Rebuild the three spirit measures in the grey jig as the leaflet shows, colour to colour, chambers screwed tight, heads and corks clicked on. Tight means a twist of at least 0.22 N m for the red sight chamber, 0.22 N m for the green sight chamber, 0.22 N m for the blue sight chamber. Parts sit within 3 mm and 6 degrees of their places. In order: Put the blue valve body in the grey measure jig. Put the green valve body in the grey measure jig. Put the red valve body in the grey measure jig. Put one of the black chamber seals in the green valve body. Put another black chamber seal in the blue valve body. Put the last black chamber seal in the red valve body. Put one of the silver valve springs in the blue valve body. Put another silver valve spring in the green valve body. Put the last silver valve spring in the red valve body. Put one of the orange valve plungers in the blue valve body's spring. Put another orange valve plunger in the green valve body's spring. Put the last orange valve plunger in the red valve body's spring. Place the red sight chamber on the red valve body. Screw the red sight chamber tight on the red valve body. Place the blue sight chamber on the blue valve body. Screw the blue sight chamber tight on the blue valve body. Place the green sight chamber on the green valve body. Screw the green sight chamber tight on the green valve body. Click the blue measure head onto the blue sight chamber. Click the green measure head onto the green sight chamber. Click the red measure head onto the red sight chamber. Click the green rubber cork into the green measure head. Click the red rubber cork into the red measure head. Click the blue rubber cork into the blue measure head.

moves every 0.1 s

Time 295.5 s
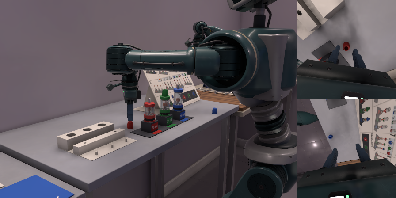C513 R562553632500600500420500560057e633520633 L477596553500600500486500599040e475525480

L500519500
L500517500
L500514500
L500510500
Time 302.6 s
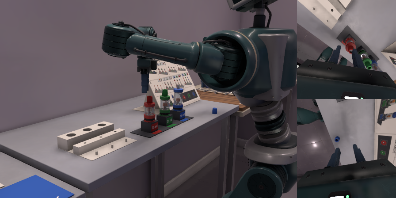C513 R572573622500600501420499560040e646526630 L493562538500600500512500599036e475510466

R520539481 L467486461
R517535485 L465491460e506501455
R514531488 L464492459
R510524492 L466493462
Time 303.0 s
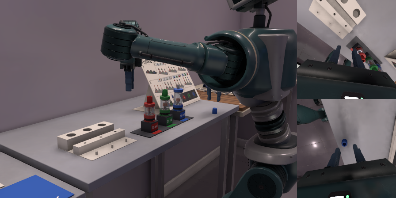C513 R580589615500600501420499560040e653528627 L477557519500600500513500599036e477511447

R506518495 L468494464
R503511497 L473495470
R501506499 L478495475
R500503500 L483496480
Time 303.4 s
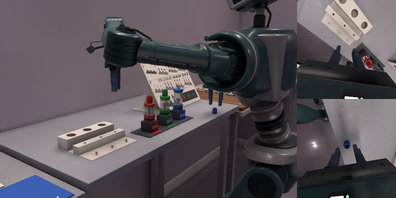C513 R581594614500600501420500560040e654529626 L466555507500600500513500599036e480513436

L486497485
R500500500 L492499491
L496499496
L499500499
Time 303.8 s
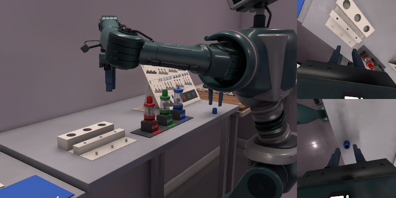C513 R581594614500600501420500560040e654529626 L463554504500600500512500599036e482514433

hold
L500500500
hold
R500501500 L500500500
R500507500
R500514500
R500518500
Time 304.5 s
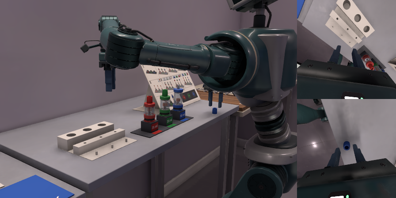C513 R581597614500600501420500560040e654530627 L463554504500600500512500599036e482514433

R499518500
R500515500
R500510500
hold
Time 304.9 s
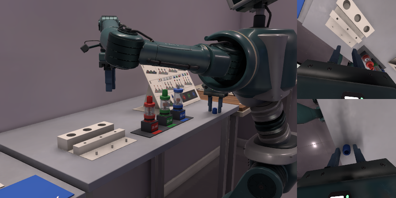C513 R581603614500600501420500560040e653531627 L463554504500600500512500599036e482514433

R500501500
hold
R500500500500500500460
hold
hold
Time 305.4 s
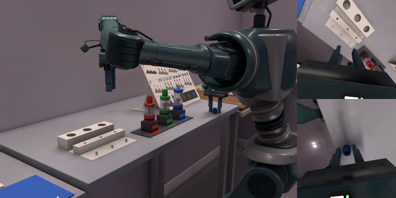C513 R581603614500600501420500560031e653531627 L463554504500600500512500599036e482514433

hold
hold
hold
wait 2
R500494500
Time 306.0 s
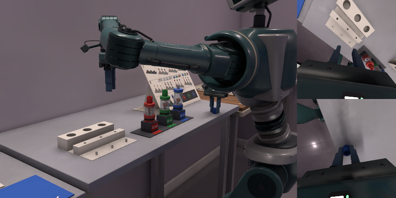C513 R581603614500600501420500560021e653531627 L463554504500600500512500599036e482514433

R500488500
R498481499500498500500
R494476497500497500500
R485468492500494500500e486494507
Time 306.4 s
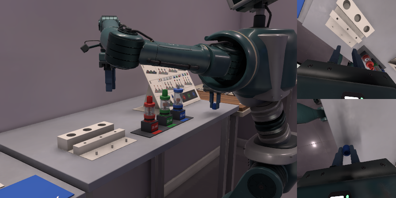C513 R581597614500600501419499559021e653530627 L463554504500600500512500599036e482514433

R477464487500490500500
R468462483500488500500
R463464480500487500500
R459466479500486500500
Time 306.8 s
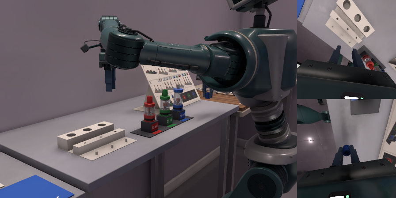C513 R568580607499600501411499545021e638528632 L463554504500600500512500599036e482514433

R457467478500486500500
R457468477500486500500
R458470477500487500500e443486498
R459472478500488500500e448484495
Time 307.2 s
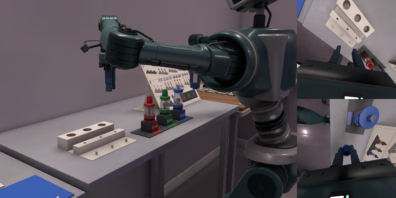C513 R550567598500600501403500526021e614524634 L463554504500600500512500599036e482514433

R461475479500489500500
R467481482500491500500
R472485485500493501500
R479494489
